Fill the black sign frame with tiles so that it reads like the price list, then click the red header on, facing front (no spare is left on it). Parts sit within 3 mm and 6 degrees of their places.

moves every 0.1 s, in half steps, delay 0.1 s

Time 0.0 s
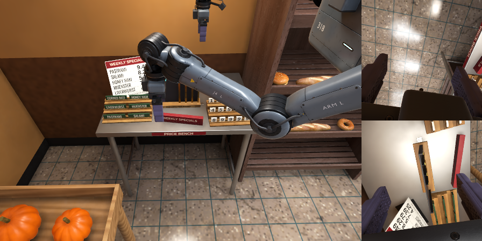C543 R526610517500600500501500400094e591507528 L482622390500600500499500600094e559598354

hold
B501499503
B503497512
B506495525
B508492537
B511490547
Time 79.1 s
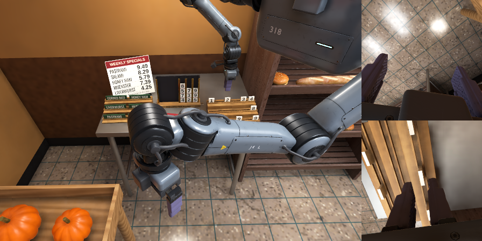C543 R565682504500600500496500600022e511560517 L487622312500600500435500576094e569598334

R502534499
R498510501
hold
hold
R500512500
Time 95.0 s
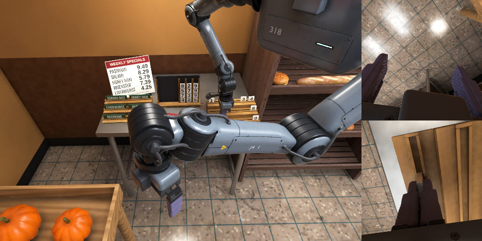C543 R556706474500600500496500600007e518579513 L487622312500600500435500576094e569598334

R462424529
R446428542
R438434547500502500500
R436438551
R433440551500502500500
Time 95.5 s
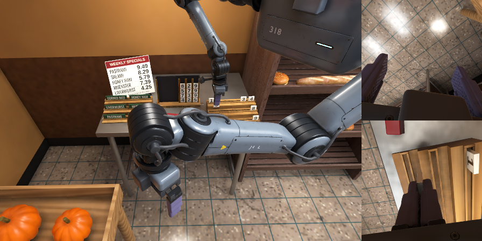C543 R545686483500600500496500600007e503558514 L487622312500600500435500576094e569598334

R431440552
R431442552500502500500
R433444554
R431444552500502500500
R430446553
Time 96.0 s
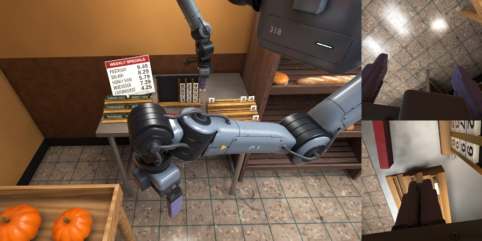C543 R526669498500600500498500600007e488534504 L487622312500600500435500576094e569598334

R430450553500502500500
R429454556
R428462554
R441486545
R459510533
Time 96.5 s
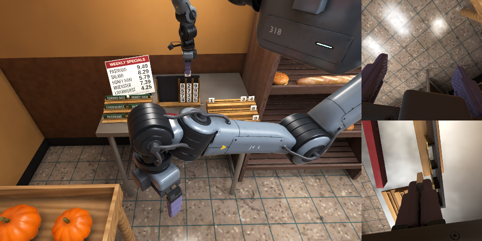C543 R506656513500600500499500600007e482517493 L487622312500600500435500576094e569598334

R481512515
R495504503
hold
R500500500
R500502500
R500514500
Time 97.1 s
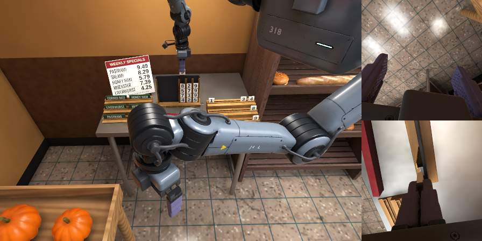C543 R501657517500600500499500600007e482518493 L487622312500600500435500576094e569598334

R500524500
R501524502500502500500
R499520503
R499520503
R500520500500500500515
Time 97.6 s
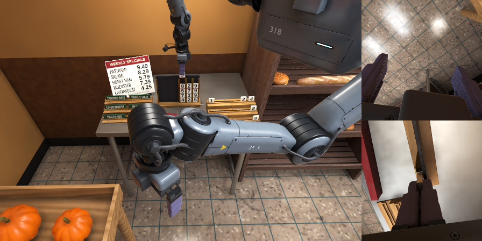C543 R501662518500600500500500600007e483522496 L487622312500600500435500576094e569598334

R500512500
R500504500
hold
hold
hold
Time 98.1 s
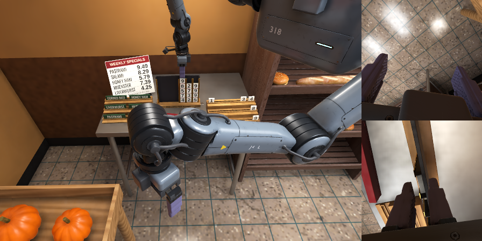C543 R501665518500600500500500600022e484524498 L487622312500600500435500576094e569598334

R503496501
R516476499
R534458496499498498500
R563466493499498496500
R593484490500500493500
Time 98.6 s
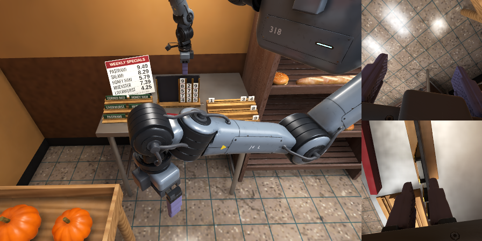C543 R506659517501600500499500600022e483521496 L487622312500600500435500576094e569598334

R609502486500500493500
R607512487500498493500
R606518488500498493500
R606520488500498493500
R606524488500498493500
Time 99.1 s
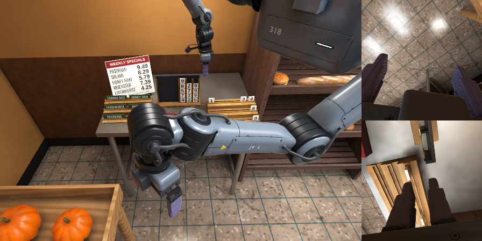C543 R536661513508600500498500600022e486529502 L487622312500600500435500576094e569598334

R603528487500500493500
R603530487500500493500
R603532487502498492500
R601534489502498492500
R599536488500498493500
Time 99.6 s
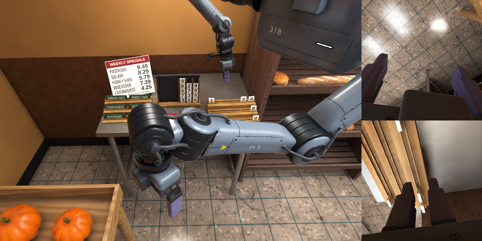C543 R565669510515599501497500600022e498546512 L487622312500600500435500576094e569598334

R599538488500498493500
R599542488500500493500
R594546489500500493500
R587550489501498494500
R565554492
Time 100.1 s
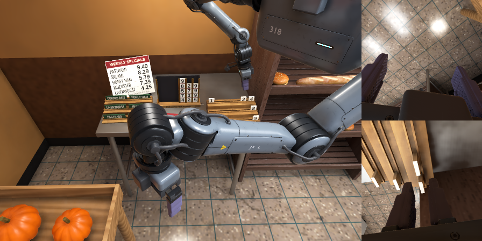C543 R592681507521598501496500600022e517564519 L487622312500600500435500576094e569598334

R542550493
R518530498
hold
hold
hold
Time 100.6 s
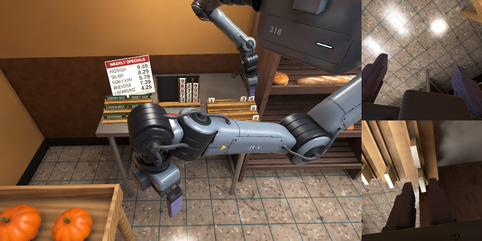C543 R600690506522598501495500600022e527574519 L487622312500600500435500576094e569598334

R500514500
R500528500
R499530498
R497522499
R498512501
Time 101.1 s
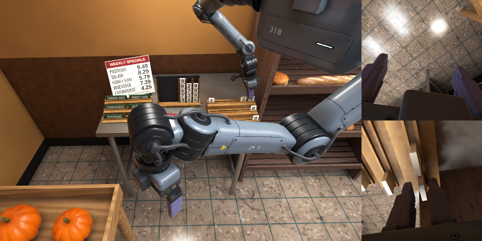C543 R600695505522598501495500600022e529576518 L487622312500600500435500576094e569598334

R500504500
hold
R500500500500500500478
hold
hold
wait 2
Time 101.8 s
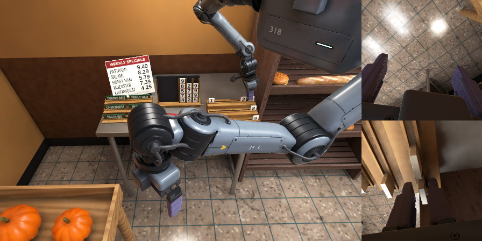C543 R600696505522598501496500600013e529577517 L487622312500600500435500576094e569598334

hold
R498494501
R498468501
R496440501
R475424503
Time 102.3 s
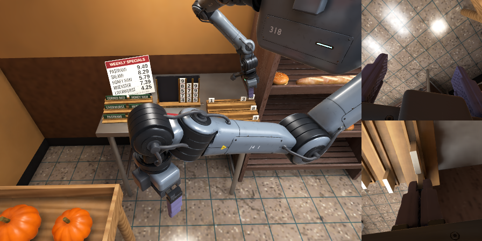C543 R599691505522597501495500600007e528575518 L487622312500600500435500576094e569598334

R453420506
R428430508500502500500
R413442511
R403452511499502498500
R401456512
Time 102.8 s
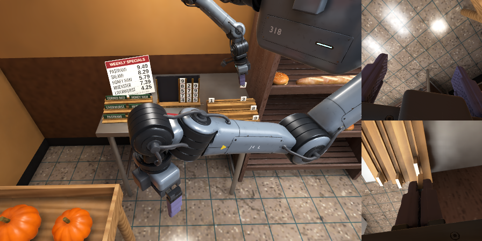C543 R582672508522597501496500600007e510558518 L487622312500600500435500576094e569598334

R401460512500502500500
R401462512
R399464511498502501500
R398466514
R400468513500502500500
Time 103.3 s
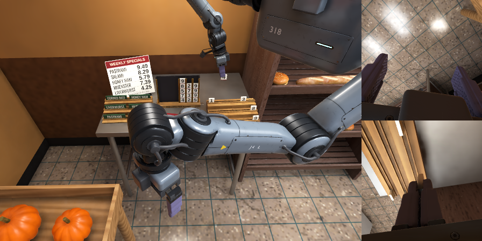C543 R554661511522597500498500600007e491537507 L487622312500600500435500576094e569598334

R397472513
R397474513500502500500
R395476514
R395482514e483460461
R398492514e486472469
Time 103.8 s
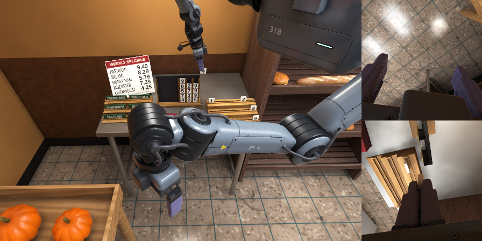C543 R525653515522598500499500600007e482519494 L487622312500600500435500576094e569598334

R419510509
R444524507500502500500
R473520504
hold
hold
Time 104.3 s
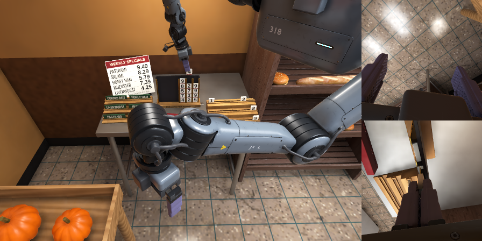C543 R508656517523597500500500600007e481517491 L487622312500600500435500576094e569598334

hold
hold
R500514500
R500526500
R501524502
R501518504
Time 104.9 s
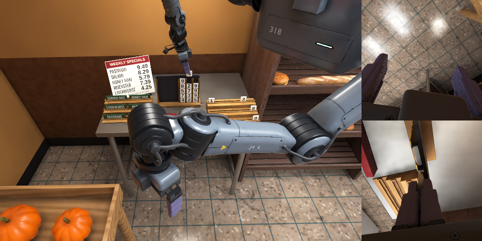C543 R509660517523597500500500600007e481520493 L487622312500600500435500576094e569598334

R499520503
R500522500500500500515
R500514500
hold
hold
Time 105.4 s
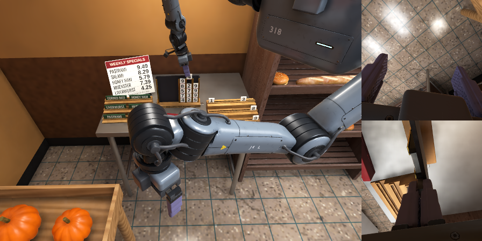C543 R509664518523597500500500600007e483524496 L487622312500600500435500576094e569598334

hold
hold
R502496499
R514478493
R531462486
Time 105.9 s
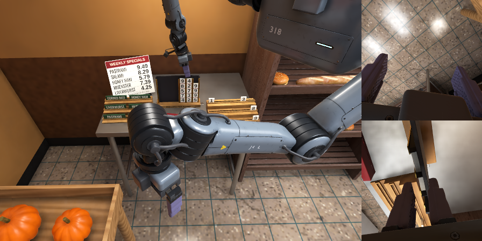C543 R509663517522597500500500600022e482524496 L487622312500600500435500576094e569598334

R559474476499498503500
R584496467499498506500
R595512459500498507500
R593522458500498507500
R590528462500500507500
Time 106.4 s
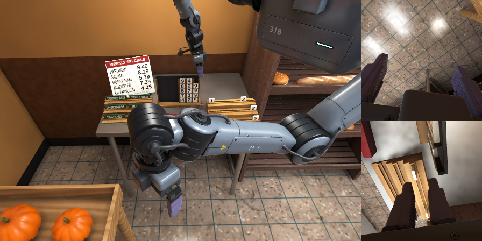C543 R529661509518598500499500600022e483523497 L487622312500600500435500576094e569598334

R590530462500500507500
R590532462500498507500
R589536460499498506500
R588538462499500506500
R586540463500500507500
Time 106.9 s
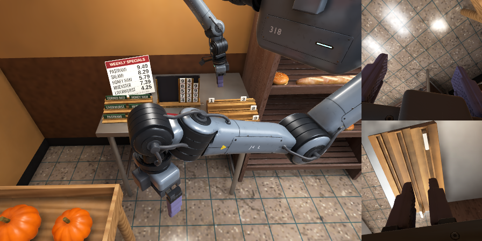C543 R554670498512599500498500600022e494542509 L487622312500600500435500576094e569598334

R586540463500498507500
R586542463500498507500
R584544464500498507500
R584546464500498507500
R583548465500500507500
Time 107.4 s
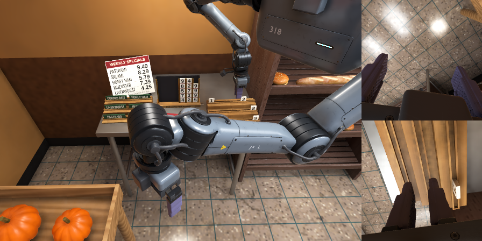C543 R578682487505600500496500600022e517566518 L487622312500600500435500576094e569598334

R583550465500500507500
R578554466499498506500
R574558466499498503500
R553558475
R533550485
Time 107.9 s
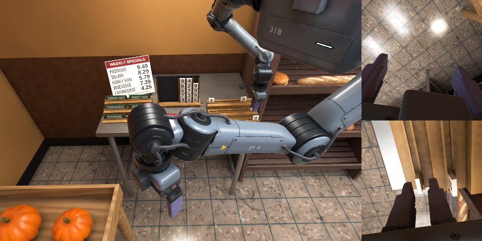C543 R600697478501600500495500600022e545585515 L487622312500600500435500576094e569598334

R513530494
R504510499500500500500
R501500502
hold
hold
hold
